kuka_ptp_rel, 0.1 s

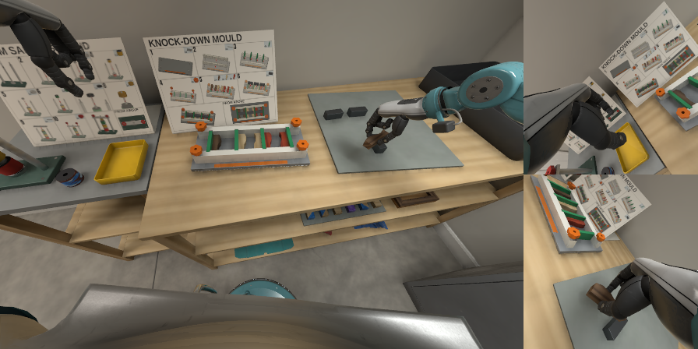R joints 104 64 -98 97 95 -48 -6, 565 -299 935, 0 0 -100, 80 61 0, 10, tips 15 30 124, 16 64 125, 7 45 63. L joints 120 75 -76 119 79 -96 55, 466 363 1125, 1 0 -100, -97 -25 -1, 26, tips 15 -18 124, 15 -76 125, 6 -43 74. Torso joints 249. Base. Camera 163 5 1292, 57 4 -82, 7 -100 0

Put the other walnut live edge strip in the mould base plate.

R: PTP_REL {A1 -0.24, A2 -2.86, A3 0.19, A4 0.43, A5 1.03, A6 -0.14, A7 -1.79}
R: GRIP(0.0)
L: PTP_REL {A1 -0.07, A2 0.01, A3 -0.05, A4 0.05, A5 -0.05, A6 0.06, A7 0.05}
L: GRIP(26.0)
